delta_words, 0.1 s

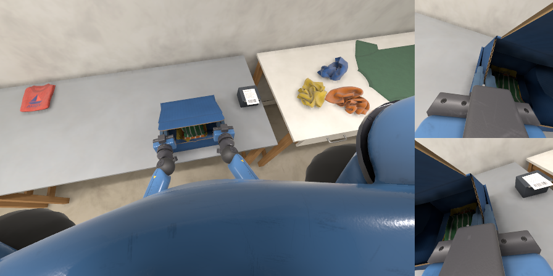R 61 749 427, -15 33 93, 99 8 13, 7. L -215 748 373, -20 32 92, 97 -8 24, 7. Base. Camera 1734, 0 92 40, 100 0 0

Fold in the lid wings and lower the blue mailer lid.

R right 0 tipaway 0 open 26 L down 1 away 1 tipaway 0 close 2 B500500500
